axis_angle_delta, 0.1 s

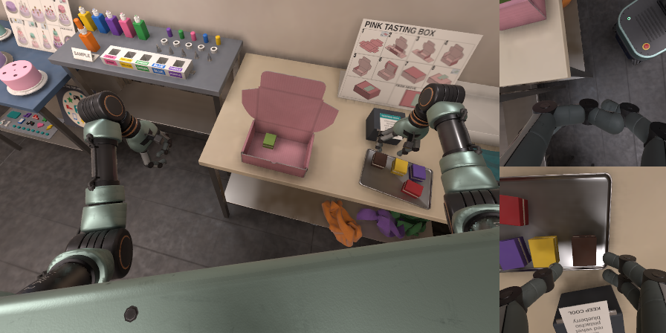R 489 -547 93, 0 0 -100, 51 86 0, 48, tips 0 -33 146, 12 32 147, -12 32 147. L 537 196 140, 5 -35 -94, -82 52 -23, 5, tips 0 30 138, 12 22 98, -12 -6 141. Base. Camera 120 -10 747, 49 -6 -87, -13 -99 0

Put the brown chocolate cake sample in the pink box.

right position: -0.1 0.0 -1.3; gripper: 5.1; thumb: 0.0 -0.2 0.0; index: 0.0 0.2 0.0; middle: 0.0 0.2 0.0
left position: 0.0 0.0 0.0; rotation: -0.98 -0.22 0.00 0.1; gripper: 0.4; thumb: 0.0 0.0 0.0; index: 0.0 0.0 0.1; middle: 0.0 0.0 0.0
base: 0.0 0.0 0.0
